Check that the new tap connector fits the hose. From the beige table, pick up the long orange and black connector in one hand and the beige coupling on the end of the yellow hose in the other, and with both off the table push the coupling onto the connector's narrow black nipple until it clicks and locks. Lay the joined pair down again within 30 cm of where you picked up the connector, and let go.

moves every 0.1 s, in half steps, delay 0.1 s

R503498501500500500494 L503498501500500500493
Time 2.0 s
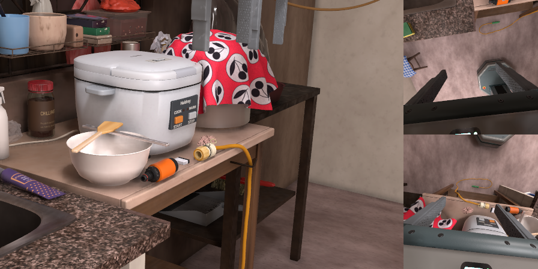C516 R540544605500600500449500414128e623489624 L510529484500600500551500586128e530475402

R500504500498506501500 L499508512499508503500
R495512498496518502491 L495522530498522505489
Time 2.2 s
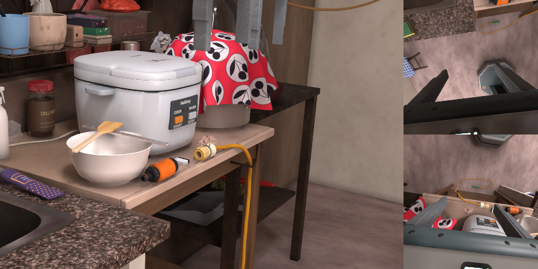C516 R540544605500600500449500414122e623489624 L510529484500600500551500586121e530475402

R489526497493532504500 L489542556498540508500
R484536495492546506488 L483560579498554513487
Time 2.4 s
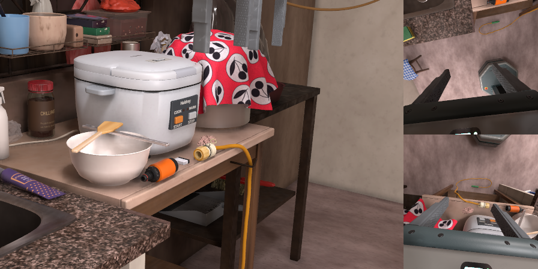C516 R540545605500600499445499417113e623489624 L509531486499600500557501582110e529475403

R479546495489556508500 L477574598497566515500
R475552495487564509488 L475582611498574517487e468528598
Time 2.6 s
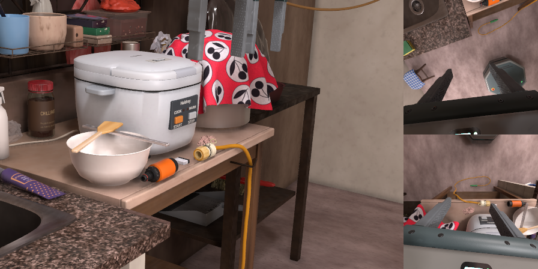C516 R538548605498600497434496425101e622491624 L507536493495600499569504573097e527477408

R472556494487570509500 L476586617496580518500e471532604
R472558494486572507488 L474588618496582518488e475536606
